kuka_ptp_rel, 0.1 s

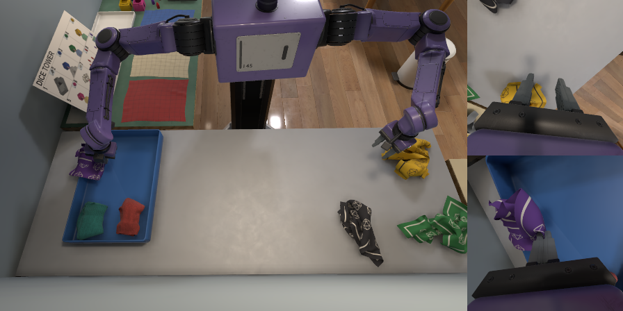R joints 122 110 48 104 -93 -99 36, 337 -636 879, -2 -35 -94, 7 93 -35, 3. L joints 126 91 46 117 56 99 -72, 408 415 933, 0 0 -100, -92 -38 0, 45. Torso joints 775. Base. Camera 766 -151 1757, -42 2 -91, 8 100 -1

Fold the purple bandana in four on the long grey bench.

R: PTP_REL {A1 -0.64, A2 -0.44, A3 -1.01, A4 1.56, A5 -1.09, A6 0.61, A7 2.28}
R: GRIP(1.8)
